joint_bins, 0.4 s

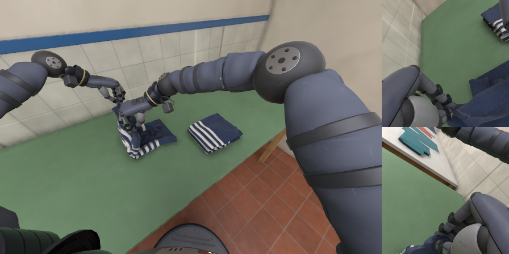R joints 115 -16 -127 64 -158 -48 -94, 425 273 175, -15 32 -93, -40 84 36, 0, tips 13 34 124, 21 49 125, 3 49 126, -13 47 122, -27 49 109. L joints 92 74 -80 90 109 -63 -28, 558 382 195, 7 -7 -99, -75 65 -10, 0, tips 12 -43 123, 21 -53 126, 5 -55 124, -13 -48 121, -28 -50 109. Torso joints 608. Head 7 46. Camera 130 11 521, 69 8 -72, 12 -99 0

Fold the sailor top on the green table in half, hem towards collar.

120 149 139 150 119 157 129 0 128 128 128 128 128 128 128 128 128 128 128 128 128 128 128 136 109 119 126 96 118 176 0 128 128 128 128 128 128 128 128 128 128 128 128 128 128 128 128 128 128
